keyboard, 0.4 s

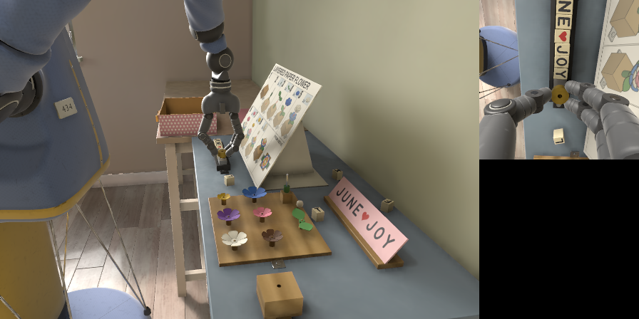R -55 375 1006, 0 100 1, 99 0 14, 19, tips 0 -23 177, 15 18 179, -15 20 178. Camera 1235, 0 38 93, 100 0 0

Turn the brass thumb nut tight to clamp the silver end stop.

> e35 x15
